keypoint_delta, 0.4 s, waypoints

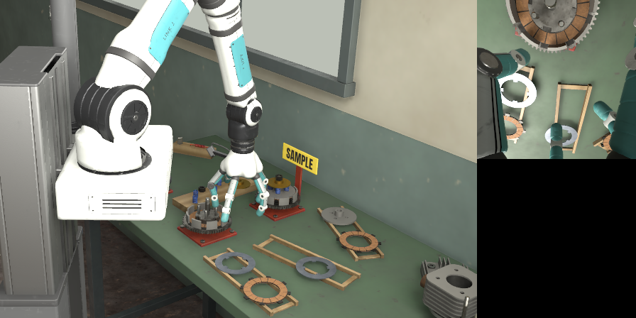R 31 784 1549, -1 100 0, 100 1 -2, 106, tips 0 -61 147, 112 -36 130, 36 49 147, -36 50 147, -111 -36 130. Base. Camera 904, 1 39 92, 100 -4 0

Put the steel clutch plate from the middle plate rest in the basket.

R631513413514501561490499437t500499499i501499498m500500499r500500500l498500499 B500500500
